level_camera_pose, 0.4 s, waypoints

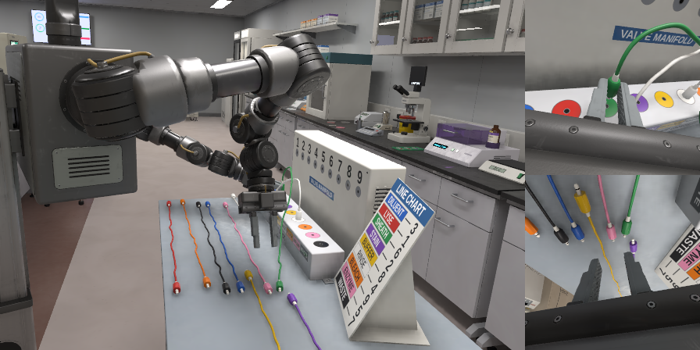R 26 409 923, 12 89 -43, 96 0 27, 32. L 73 393 1357, 95 31 -9, -10 0 -100, 15. Base. Camera 519, 1 25 97, 100 -5 0
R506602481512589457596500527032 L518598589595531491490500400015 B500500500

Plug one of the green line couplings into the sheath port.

R507602481512589457596501527032 L518605589594532491491499400000
